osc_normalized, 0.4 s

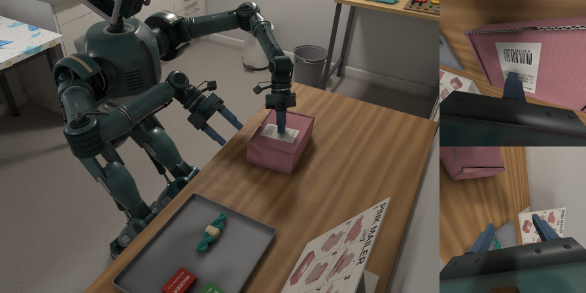R 520 -105 994, 82 8 -57, 57 6 82, 80. L 589 118 896, 28 -37 -88, 24 92 -31, 0. Base. Camera 977 -895 1682, -41 66 -63, 85 53 0

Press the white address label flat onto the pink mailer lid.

[0.000, 0.000, 0.000, 0.000, 0.000, 0.000, -0.45, -0.021, 0.001, 0.031, 0.000, 0.000, 0.000, 1.00, 0.000, 0.000, 0.000]
